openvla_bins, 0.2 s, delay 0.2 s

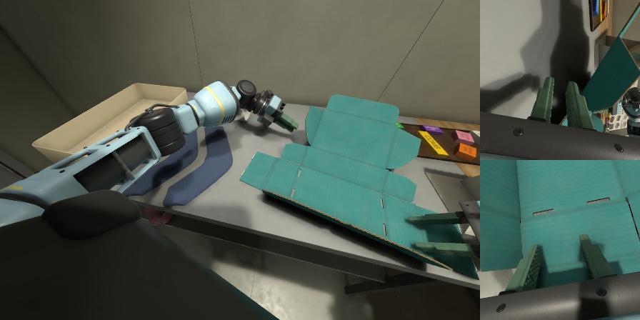R 405 164 358, -56 34 76, 43 -66 61, 51. L 190 -120 579, 85 51 14, 28 -22 -94, 18. Base. Head 30 47. Camera 1191, 0 -68 -73

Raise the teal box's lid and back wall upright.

128 128 128 128 128 128 117 128 128 128 128 128 128 0 128 128 128 128 128
